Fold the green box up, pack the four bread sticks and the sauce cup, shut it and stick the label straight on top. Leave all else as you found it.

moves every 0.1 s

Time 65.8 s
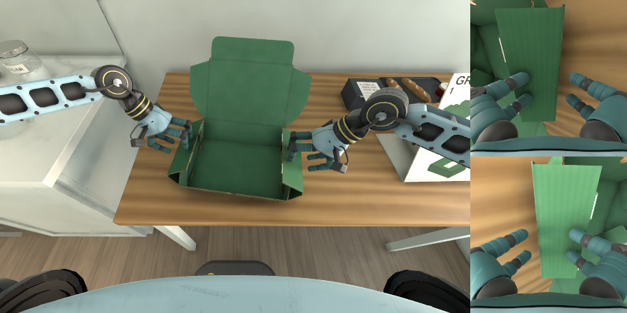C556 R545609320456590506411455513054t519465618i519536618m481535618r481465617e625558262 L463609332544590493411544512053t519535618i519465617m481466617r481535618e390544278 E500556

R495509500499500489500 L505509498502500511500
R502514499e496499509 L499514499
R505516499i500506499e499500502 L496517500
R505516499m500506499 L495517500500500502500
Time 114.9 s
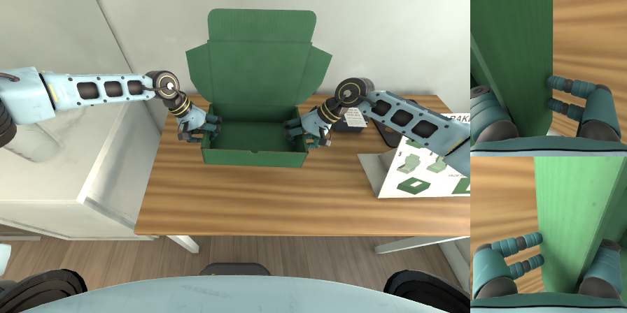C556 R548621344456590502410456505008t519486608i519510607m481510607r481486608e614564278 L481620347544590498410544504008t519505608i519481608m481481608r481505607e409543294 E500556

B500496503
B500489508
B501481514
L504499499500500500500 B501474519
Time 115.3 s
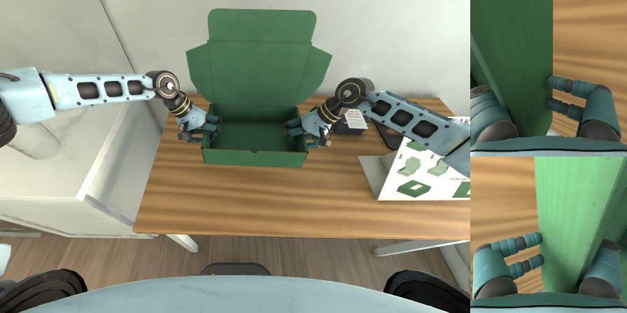C556 R549621344457590502410456505008t519486608i519510607m481510607r481486608e615564278 L482620347544590498410544504008t519505608i519481608m481481608r481505607e411543295 E500556

L504499499 B501467524
B502461529
B502455533
B502450536
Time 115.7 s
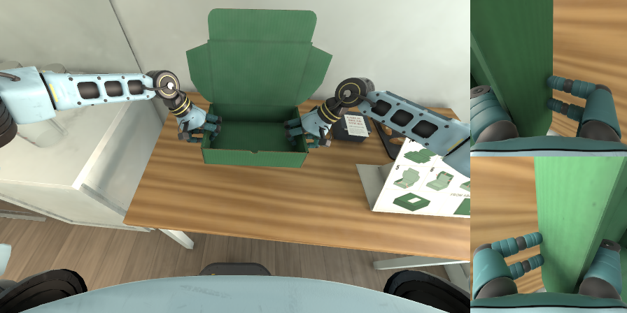C556 R549621344456590502410456505008t519486608i519510607m481510607r481486608e614564278 L481620347544590498410544504008t519505608i519481608m481481608r481505607e410543295 E500556

B503446540
B504442543
B504439545
B504437547
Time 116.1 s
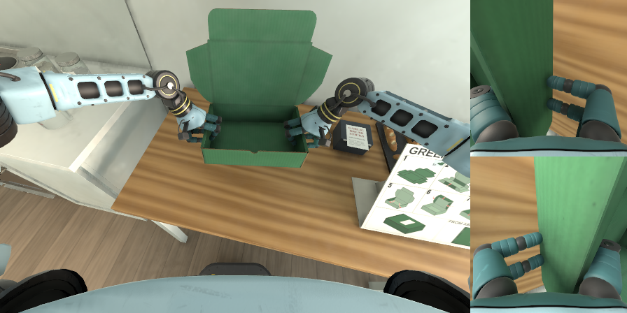C556 R549621344456590502410456505008t519486608i519510607m481510607r481486608e614564278 L481620347544590498410544504008t519505608i519481608m481481608r481505607e410543295 E500556

B504435548
Rm500493494 Lt500494495i500506498 B504434548
B504435548
B504436548
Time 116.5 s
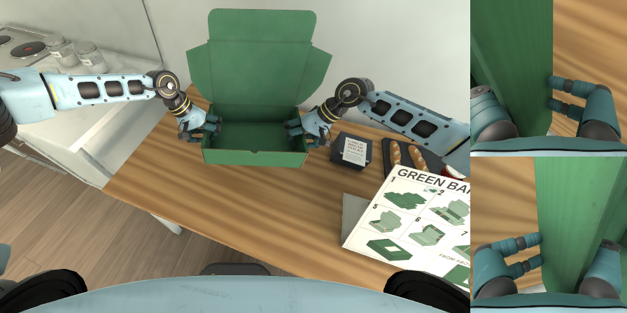C556 R548621344456590502410456505008t519486608i519510607m481510607r481486608e613564278 L481620348543590498410544504008t519505608i519481608m481481608r481505607e409543295 E500556

B504438546
B503440544
B503444542
B503448539
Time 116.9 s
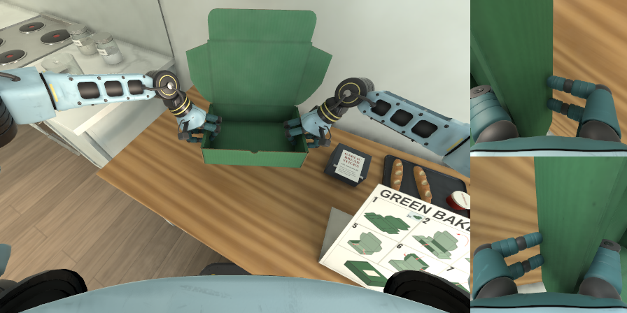C556 R548621344456590502410456505008t519486608i519510607m481510607r481486608e613564278 L481620347543590498410543504008t519505608i519481608m481481608r481505607e409543295 E500556

B502453535
B502458530
B502465526
B501471521
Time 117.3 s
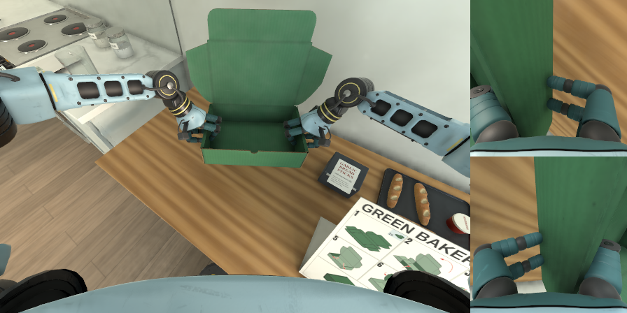C556 R548621344456590502410456505008t519486608i519510607m481510607r481486608e613564278 L481620347543590498410543504008t519505608i519481608m481481608r481505607e409543295 E500556

B500478517
B500485511
B500493505
hold
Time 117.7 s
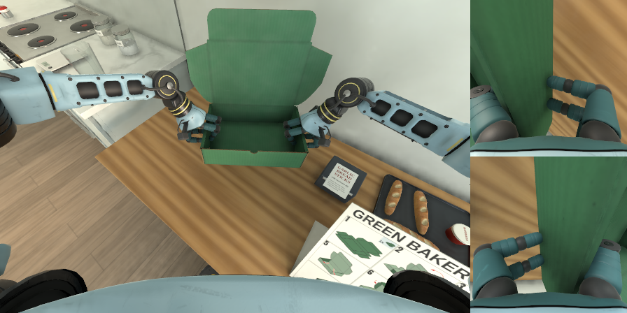C556 R548621344456590502410456505008t519486608i519510607m481510607r481486608e613564278 L481620347543590498410543504008t519505608i519481608m481481608r481505607e408543295 E500556

hold
R498510500500500500500 L499511500500500500500
R500523502 L502523501
R500538505500499500500 L503539503
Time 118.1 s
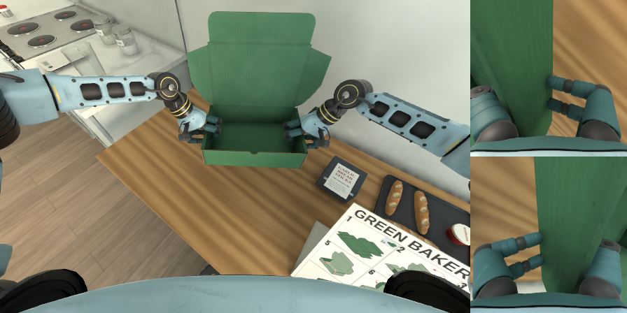C556 R549623344457590502410456505008t519486608i519510607m481510607r481486608e613565279 L481623348543590497410543504008t519504607i519481608m481481608r481505607e411545295 E500556

R499550507 L504550505
R497558507501499499500 L504559505501499500500
R496562506 L504564504
R496562503 L504563501
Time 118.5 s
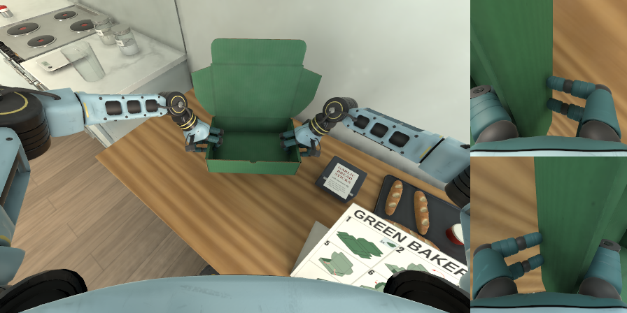C556 R549640347457590501410457504008t519485608i519510607m481510607r481486608e609571281 L482640350543590497410543504007t519504607i519481609m481481608r481505607e415554298 E500556

R496558501 L504560500
R496549499 L504550498
R496539499 L504540498
R495527498 L504529498
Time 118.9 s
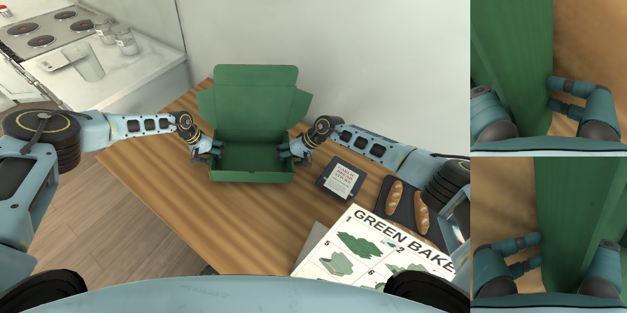C556 R549656348457590501410457504008t519485608i519510607m481509607r481485608e603578282 L482656350543590498410543504007t519504607i519481609m481481608r481505607e421565298 E500556

R495518498i500496498 L503520498
R495510498 L503515497
R495507499 L503514497
L503516497t500497499i500507495r500494498
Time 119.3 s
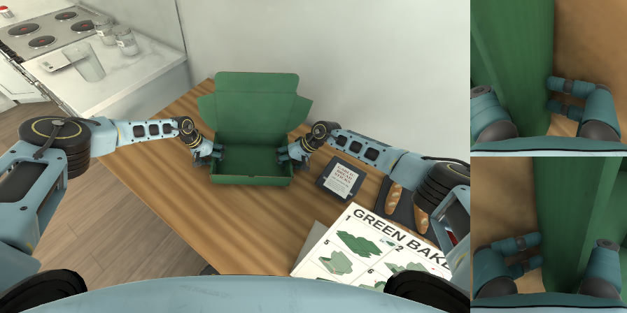C556 R549660349458591503410458503008t519485608i519509607m481509606r481486607e602580283 L482660352543590499410543504007t519504605i519481609m481481608r481504604e423569299 E500556

R495506499 L503517497
Rr500507497 L503517497
hold
hold
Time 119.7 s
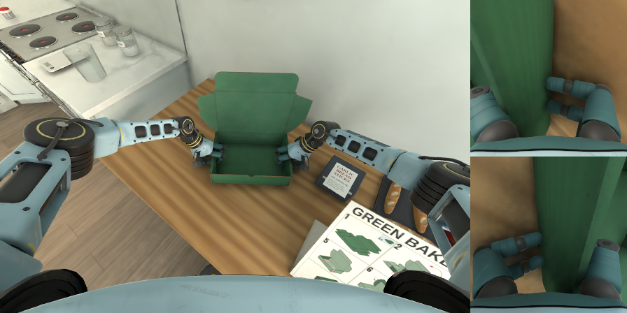C556 R549661350458591503409458503008t519485607i519509607m481509606r481486606e601581285 L482661353543590499410543504007t519503604i519480608m481480607r481503604e424569300 E500556

hold
R498504499t500504498i500497498m500495497r500505499 L504510497i500505497m500506497r500497500
R500502499t500501499i500499499m500498499r500502499 L504504497t500499500i500502499m500502499r500499500
R501502499t500499500i500501500m500501500r500499500 L504503497t500501500i500499500m500499500r500501500
R501501499t500497500i500503500m500503500r500497500 L504502497t500503500i500497500m500497500r500503500
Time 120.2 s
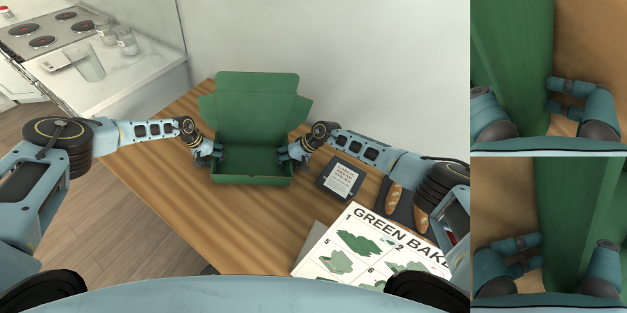C556 R550660348458591502409458503009t519485607i519510607m481510606r481486606e602580283 L483660352543590499410543504008t519504605i519479608m481479608r481504604e424569299 E500556

R501498499t500496500i500504500m500504500r500496501 L504499497t500505500i500496501m500496501r500505500
R501495498 L503496497t500513502i500495503m500495503r500514503
R501492498500500498500 L500493498500500503500t500516504i500495504m500494504r500517505
R501488498500500495500t500500501i500504500m500504500r500500501 L498489498500500506500t500510503i500496503
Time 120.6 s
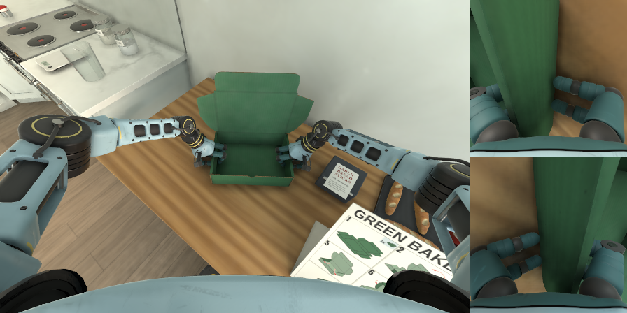C556 R550659347458591502410458504016t519481607i519514607m481514606r481482607e603580282 L483659350543590498410543504025t519516607i519475610m481474610r481515606e423567298 E500556

R500481498499500489500i500505501m500504501 L498481498501500511500t500504502i500500499m500500499r500506503
R499474498499500484500r500500501 L499474498501500516500t500500501i500504498m500504498r500500501
R500467499499500479500t500500501i500503501m500503502r500499501 L499468498501500520500i500507498m500507498
R501463499499500477500t500499501i500502501 L498463499501500523500
